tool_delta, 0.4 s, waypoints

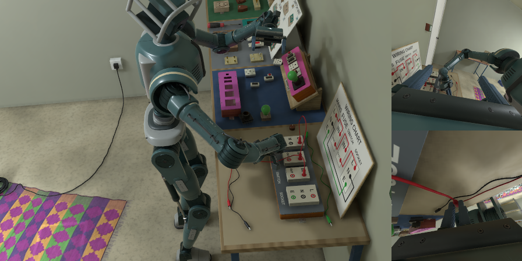R 87 1459 1387, -52 75 41, -62 0 -78, 10. L 195 1090 1632, -13 7 -99, -98 -14 12, 110. Base. Camera 2320, -6 68 73, 100 9 0

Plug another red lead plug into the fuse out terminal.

R502476427502557494490 L500500500 B500500500
